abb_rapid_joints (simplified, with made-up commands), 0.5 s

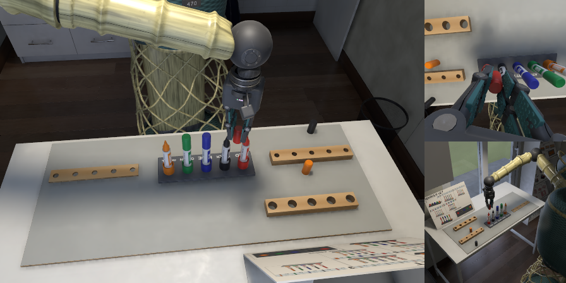R joints 111 31 69 109 104 75 -74, 678 -23 196, 0 0 -100, -55 -84 0, 19. Torso joints 660. Camera 1170 -267 781, -61 22 -76, 32 95 2
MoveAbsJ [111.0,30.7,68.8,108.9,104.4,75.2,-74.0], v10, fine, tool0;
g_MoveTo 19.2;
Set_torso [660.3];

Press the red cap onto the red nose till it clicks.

MoveAbsJ [110.4,28.2,71.0,109.4,104.4,76.1,-89.5], v80, fine, tool0;
g_MoveTo 0.0;
